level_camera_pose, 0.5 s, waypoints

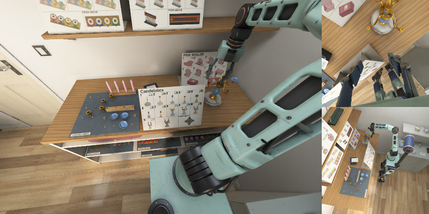R 317 388 510, -1 100 6, 94 3 -35, 76. Base. Head -7 53. Camera 715, 0 80 60, 100 0 0
R579597377499600506594503465076 B500500500 E500500

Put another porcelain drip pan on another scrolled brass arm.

R530595366498600503599502489076
